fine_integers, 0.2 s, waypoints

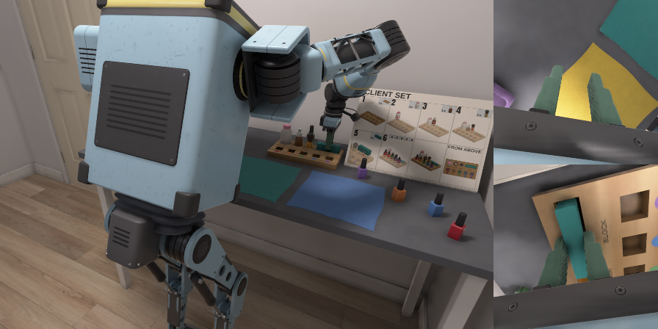R 522 -306 848, -1 0 -100, -100 0 1, 20. L 366 124 995, 17 -36 -92, -91 -41 -1, 31. Base. Camera -608 -497 1314, 80 39 -45, 44 -90 1
52175,-30584,84826,22194,-22208,-112,1968,36633,12443,99510,24220,-15664,5013,3094,0,0,0

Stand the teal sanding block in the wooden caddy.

52144,-30527,84216,22204,-22206,-108,1628,36633,12435,99505,24219,-15664,5011,3094,5,-3,1
